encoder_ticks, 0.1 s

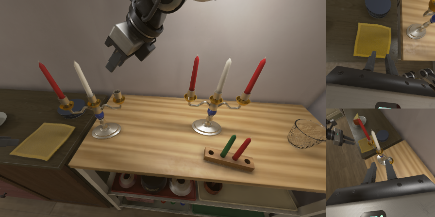R joints 129 18 -114 98 -59 33 8, 465 88 334, 31 63 -71, 90 -44 0, 26. L joints 83 102 -96 110 -83 44 -17, 399 455 125, 53 -20 -83, -34 -94 1, 26. Torso joints 378. Base. Head -5 43. Camera 123 -7 482, 73 -6 -68, -8 -100 0
3521,2257,752,3167,1374,2427,2134,26,2994,3206,955,3298,1102,2551,1857,26,378,0,0,2048,1994,2533

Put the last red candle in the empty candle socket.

3542,2376,736,3267,1387,2438,2077,26,2994,3206,955,3299,1100,2550,1859,26,378,0,0,2048,1994,2533
